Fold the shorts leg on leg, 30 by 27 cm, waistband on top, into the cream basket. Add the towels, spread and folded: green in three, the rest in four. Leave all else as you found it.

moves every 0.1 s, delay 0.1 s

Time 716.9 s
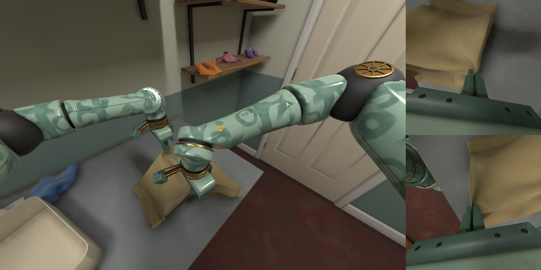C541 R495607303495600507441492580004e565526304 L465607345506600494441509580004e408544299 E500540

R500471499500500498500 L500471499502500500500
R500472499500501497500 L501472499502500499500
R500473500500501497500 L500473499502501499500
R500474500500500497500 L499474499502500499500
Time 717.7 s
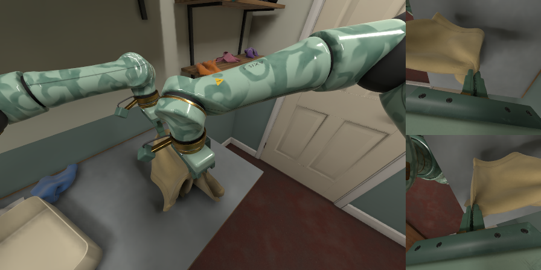C541 R496584303503600509438495578004e564511298 L464584344509600502438504578004e404532295 E500540

R505477504503493494500 L495477494505492496500
R506478504503493494500 L495478493505492497500
R507480504503492494500 L494479493505493497500
R507481505503492494500 L494480493505493497500
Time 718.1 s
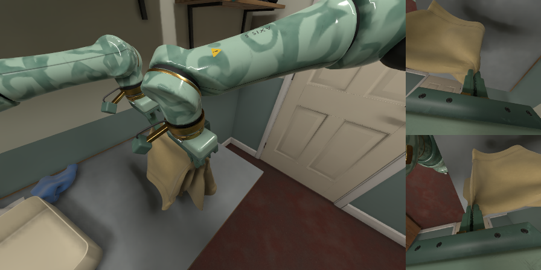C541 R498574305510599514429497571004e562503294 L462575342513598511429502571004e398528291 E500540

R506482505504493494500 L495482493505492497500e487488486
R505483505504493495500 L495484493505492497500e488490487
R505485505504492496500 L495485493505492497500
R504485505505491497500 L496485493505491498500
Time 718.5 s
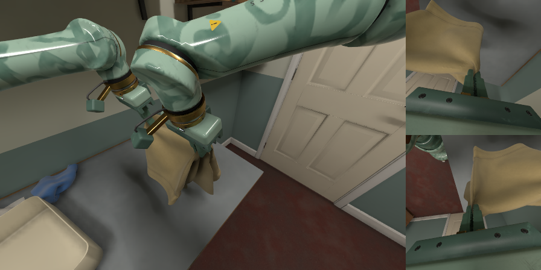C541 R501566308516596521421500561004e561497290 L460566339517596522421500561004e393524285 E500540

R504486505505491498500 L496485493505491498500
R504486506505491498500 L497485493505491498500
R504486506505492498500 L497486493504492498500
R504486505505492498500 L497487492504492498500
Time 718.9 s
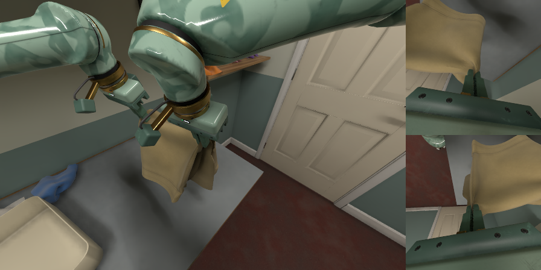C541 R502561310516594529414499551004e563493286 L458561337516594531414498551004e389521281 E500540

R504487505505491498500 L497487492505491498500
R504487506506491498500 L497487492505491498500
R504488506505492498500 L498488492505491498500
R503488506505492498500 L498489491505491498500
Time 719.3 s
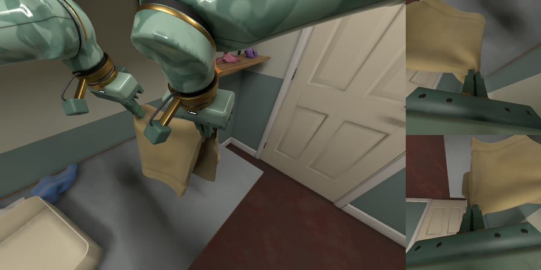C541 R504555314514591540407497537003e566490283 L457555333514590540407498538004e386518277 E500540

R503489506505491498500 L498490491505492498500
R503490506505491498500 L498490491504492498500
R504491506505492498500 L499491491504491498500
R504491506505492497500 L499491491505491499500
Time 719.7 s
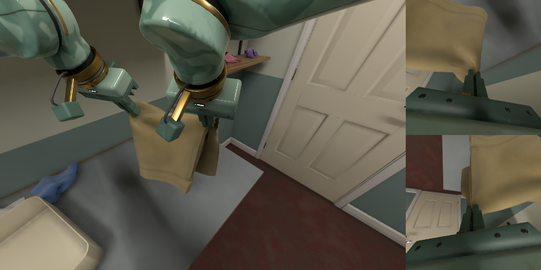C541 R505551316511588547404498526003e569488281 L456551330512587547404499527004e384515273 E500540

R504492506505491497500 L499492491505491499500
R503493506505492498500 L499494490504492498500
R502495505504494499500 L499496492503494498500
R502497503503495499500 L499497495503495499500
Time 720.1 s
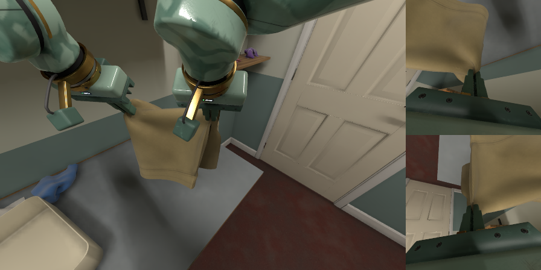C541 R506548319507583555401500513003e572487279 L455548326507583555401500513004e384512270 E500540

hold
hold
hold
L500499499
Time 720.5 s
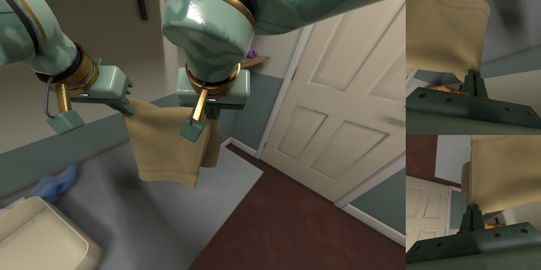C541 R507548320505582557400500510003e573486279 L455548325506582557400500510004e384511269 E500540

hold
hold
hold
hold
